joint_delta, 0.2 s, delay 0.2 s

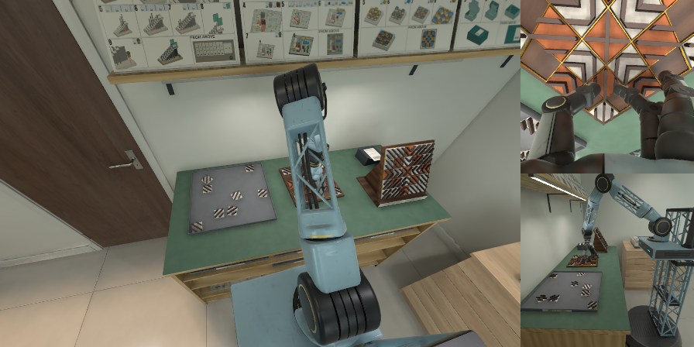R joints 2 50 -28 107 42 34 77, 638 -254 54, -1 1 -100, -70 -71 0, 21, tips 0 -24 176, 30 95 177, 0 21 178, -30 105 172. Torso joints 649. Base. Head -14 47. Camera 17 184 920, 66 -17 -73, -24 -97 0

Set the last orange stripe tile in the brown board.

R500500500500500500501509t500496500i500528482m500505500r500519485 B500500500
